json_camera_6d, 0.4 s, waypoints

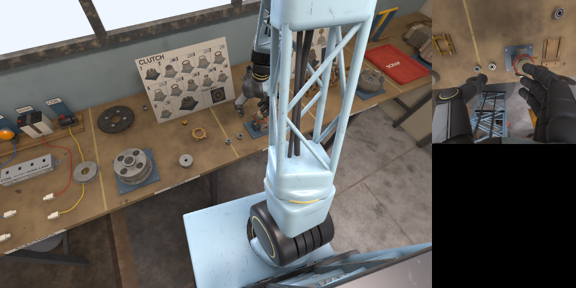R 151 -140 879, 0 52 85, 97 -22 13, 70, tips 0 -47 176, 30 45 178, 0 46 178, -30 46 178. Camera 835, 0 -53 -85
{"arm": {"position": [0.151, -0.140, 0.879], "rotation": [-0.255, -0.826, 0.503, 0.967, -0.217, 0.133], "gripper": 0.070, "thumb": [0.000, -0.047, 0.176], "index": [0.030, 0.045, 0.178], "middle": [0.000, 0.046, 0.178], "ring": [-0.030, 0.046, 0.178]}}

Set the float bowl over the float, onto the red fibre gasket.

{"arm": {"position": [0.024, -0.081, 0.836], "rotation": [-0.262, -0.824, 0.502, 0.965, -0.220, 0.142], "gripper": 0.070, "thumb": [0.000, -0.048, 0.176], "index": [0.030, 0.045, 0.178], "middle": [0.000, 0.045, 0.178], "ring": [-0.030, 0.046, 0.178]}}
